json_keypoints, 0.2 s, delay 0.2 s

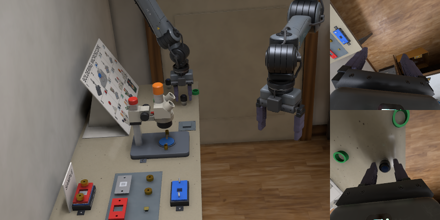R 43 -290 37, 0 0 -100, -57 82 0, 47. L 479 360 314, 0 0 -100, 0 100 0, 94. Base. Camera 1498 827 1027, -66 -56 -49, -60 79 -10
{"right": {"points": [43.6, -290.1, 156.9, 62.3, -317.6, 36.9, 24.6, -262.8, 36.9]}, "left": {"points": [479.2, 359.8, 433.6, 479.2, 416.9, 313.6, 479.2, 302.9, 313.5]}, "base": [0.0, 0.0, 0.000]}

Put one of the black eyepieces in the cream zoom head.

{"right": {"points": [43.7, -290.2, 156.7, 51.1, -301.2, 36.7, 36.0, -279.4, 36.7]}, "left": {"points": [479.0, 359.5, 433.3, 479.1, 416.6, 313.3, 479.1, 302.6, 313.3]}, "base": [0.0, -0.2, 0.001]}
